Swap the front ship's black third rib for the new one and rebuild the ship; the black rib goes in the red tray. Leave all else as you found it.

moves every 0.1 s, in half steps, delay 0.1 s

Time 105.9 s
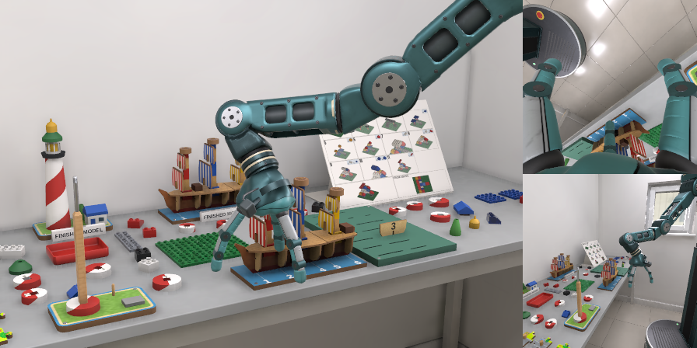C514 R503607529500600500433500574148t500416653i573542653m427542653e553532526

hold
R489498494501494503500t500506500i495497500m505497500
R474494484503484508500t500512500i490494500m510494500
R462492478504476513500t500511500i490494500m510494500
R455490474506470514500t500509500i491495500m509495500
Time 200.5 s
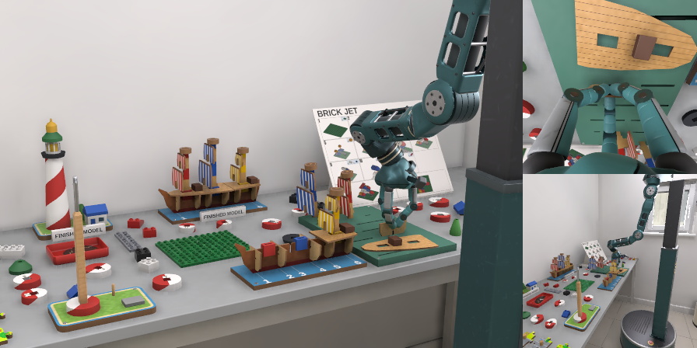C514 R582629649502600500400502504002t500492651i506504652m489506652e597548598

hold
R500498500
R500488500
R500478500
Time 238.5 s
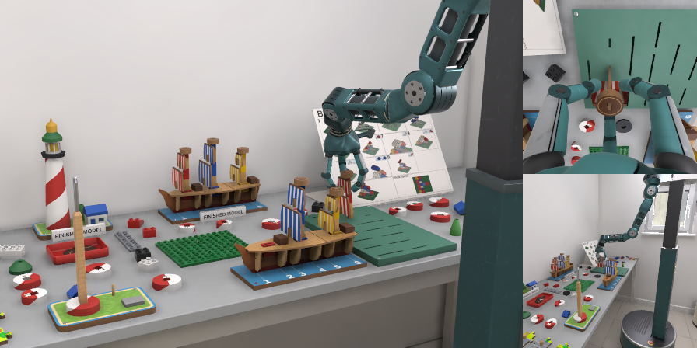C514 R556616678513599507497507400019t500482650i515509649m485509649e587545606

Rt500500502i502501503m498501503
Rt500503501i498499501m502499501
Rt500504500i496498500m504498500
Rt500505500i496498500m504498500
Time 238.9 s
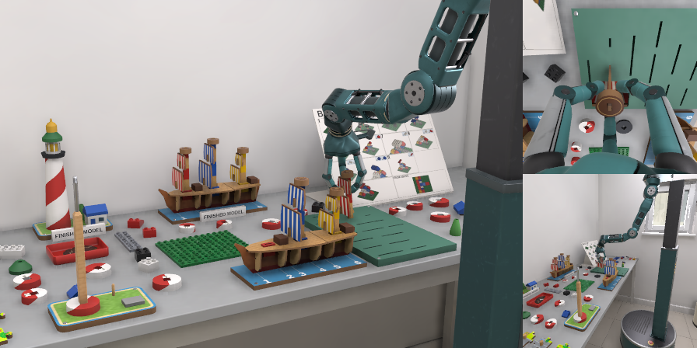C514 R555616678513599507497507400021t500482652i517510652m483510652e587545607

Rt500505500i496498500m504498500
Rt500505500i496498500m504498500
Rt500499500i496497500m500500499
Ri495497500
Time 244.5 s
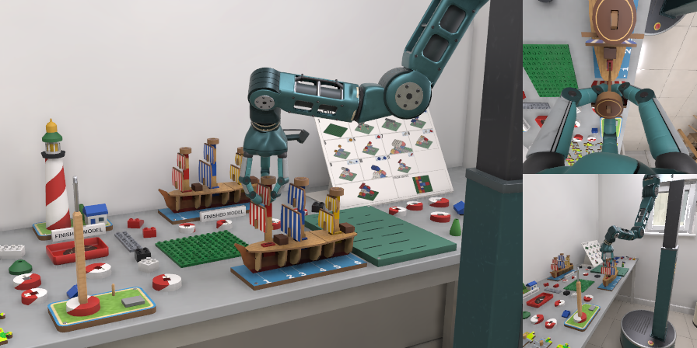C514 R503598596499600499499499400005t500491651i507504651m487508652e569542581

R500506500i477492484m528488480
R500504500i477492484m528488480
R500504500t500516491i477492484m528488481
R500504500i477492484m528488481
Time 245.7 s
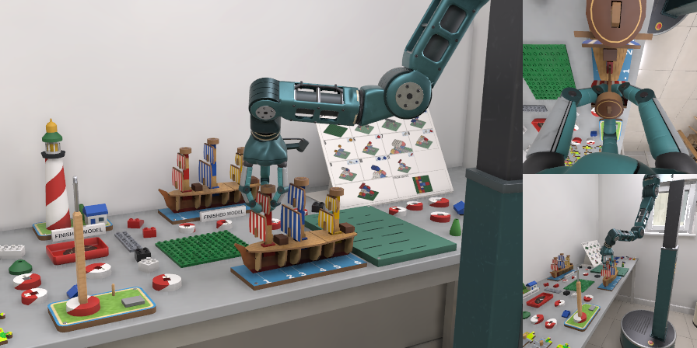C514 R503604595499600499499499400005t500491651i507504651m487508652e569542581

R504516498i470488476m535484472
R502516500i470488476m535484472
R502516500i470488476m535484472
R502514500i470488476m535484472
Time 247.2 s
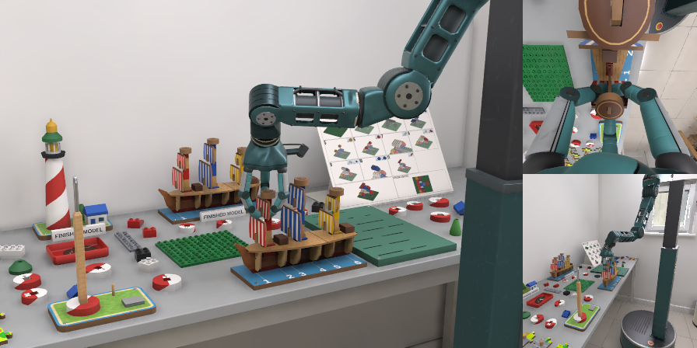C514 R503606595499600498499498400010t500488651i509505651m484509652e569542581

Rt500485501i515508501m489506500
Rt500481501i518511501m485509500
Rt500486501i513508501m490506501
Rm497502500
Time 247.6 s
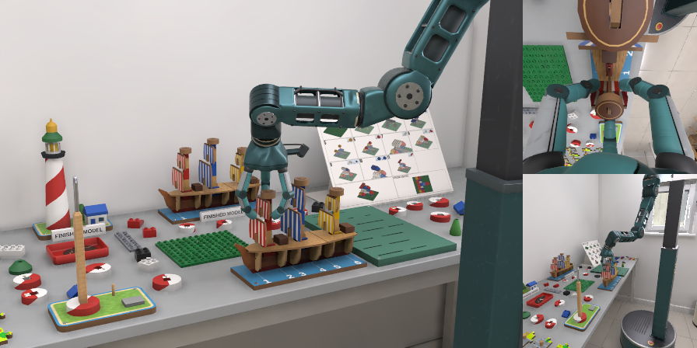C514 R504606595499600498499498400041t500471652i524514652m473516652e570542581

hold
hold
R500480500
R500458502
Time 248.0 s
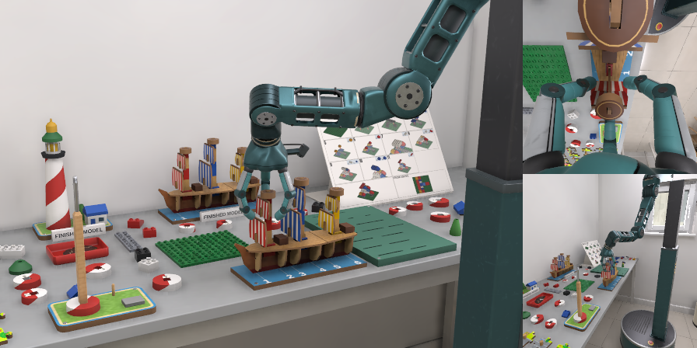C514 R504606595499600499499498400048t500468652i528516652m472516652e570542581

R500436502
R502428502t500497500i503502500m497502500
R512430505500502506500t500494500i506503500m495503500
R527438511499502512500
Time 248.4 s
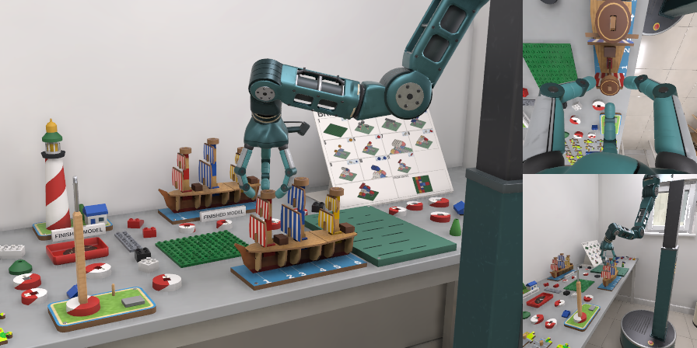C514 R504592596499600499499499400051t500466652i529517652m471517652e570542581

R553438519499504520500
R575434522501504526500
R591440517500502530500
R594450511500502532500
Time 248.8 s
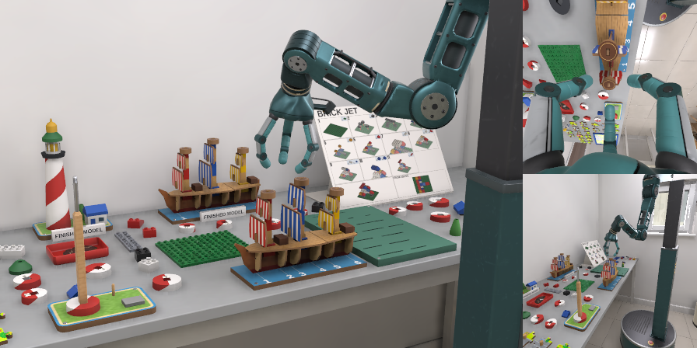C514 R515579599482598499497498400060t500462652i533519652m467519652e583547582

R576462506501500524500
R552474503501500514500
R524488501502500506500
hold
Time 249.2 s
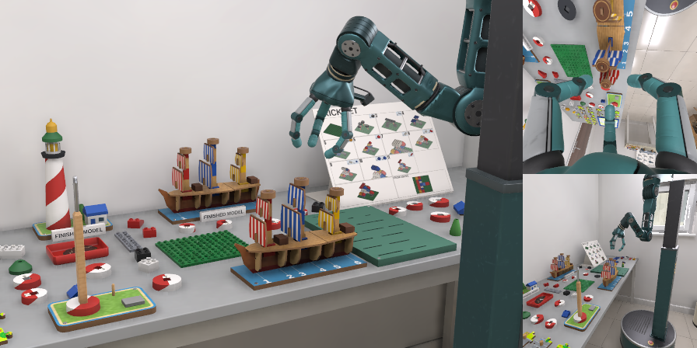C514 R529571600467594499497498400060t500462652i533519652m467519652e603550583

hold
hold
hold
hold
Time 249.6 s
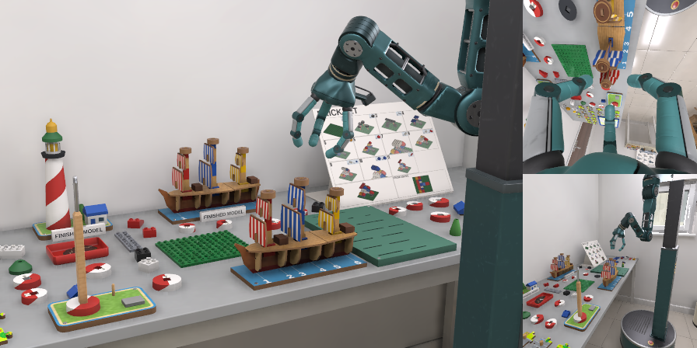C514 R529571600467594500497499400060t500462652i533519652m467519652e604550583

hold
hold
hold
hold
hold
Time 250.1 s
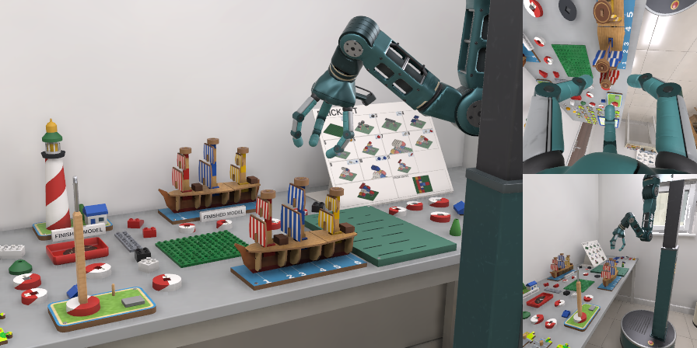C514 R529571600467594500497499400060t500462652i533519652m467519652e604550583

hold
hold
hold
hold
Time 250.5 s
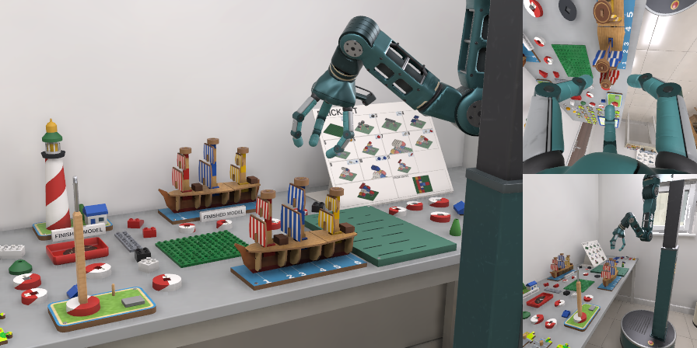C514 R529571600467594500497499400060t500462652i533519652m467519652e604550583

hold
hold
hold
hold
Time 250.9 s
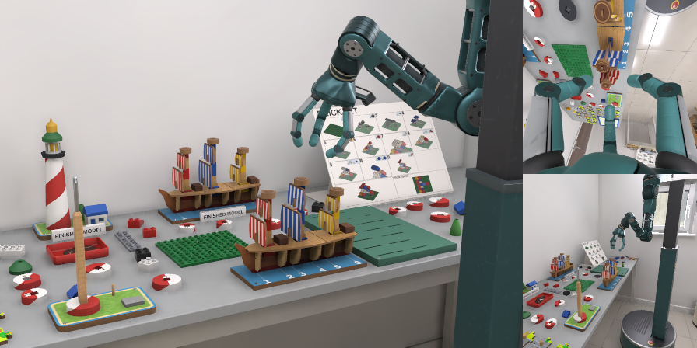C514 R529571600467594500497499400060t500462652i533519652m467519652e604550583

done
